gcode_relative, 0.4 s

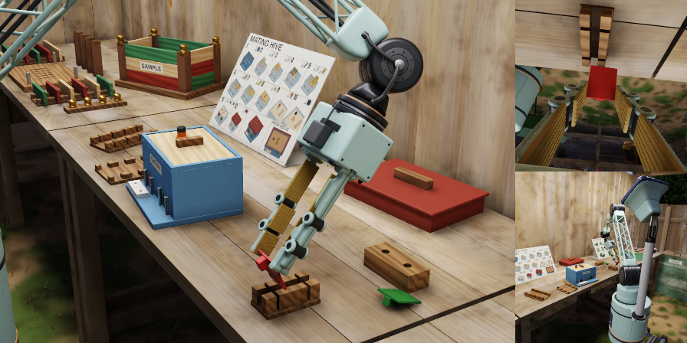R 83 -708 121, -49 36 -80, -61 -80 1, 49. Base. Camera -806 -1092 634, 84 39 -37, 42 -91 0

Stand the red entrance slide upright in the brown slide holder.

G91 G1 X21.7 Y2.5 Z-1.0 A9.6 B12.0 C2.0 S44.3
